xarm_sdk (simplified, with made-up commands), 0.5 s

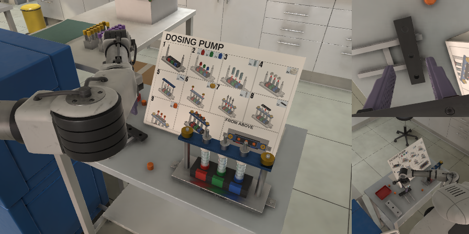R 670 -130 78, 0 0 -100, 99 -15 0, 44. Base. Camera 167 -597 579, 68 41 -61, 50 -86 -1
arm.set_servo_cartesian([669.7, -130.3, 78.0, -179.9, 0.3, 81.6])
arm.set_gripper_position(337)
base.move(0.0, 0.0, 0.0)

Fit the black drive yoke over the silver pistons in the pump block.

arm.set_servo_cartesian([670.4, -131.2, 60.4, -179.9, 0.2, 81.7])
